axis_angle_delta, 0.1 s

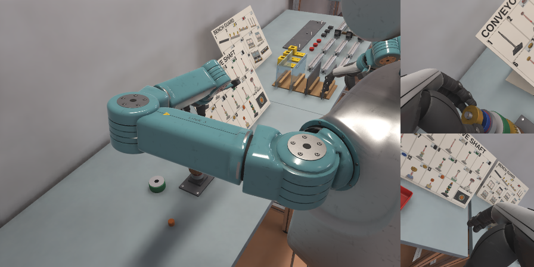R 404 -338 213, 0 0 -100, 100 0 0, 96, tips 15 -12 123, 21 106 124, 4 106 125. L 530 161 246, 0 0 -100, -97 -23 0, 26, tips 15 -26 124, 24 -66 125, 6 -67 125. Base. Camera -194 554 844, 69 -39 -61, -54 -84 -6

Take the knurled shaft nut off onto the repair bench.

right position: 0.0 0.0 0.0
left position: 0.0 0.0 0.1; rotation: 0.01 0.00 1.00 28.1; gripper: 1.1; thumb: 0.3 -2.0 -0.6; index: -0.2 1.0 -0.3; middle: 0.0 1.1 -0.4
base: 0.0 0.0 0.0
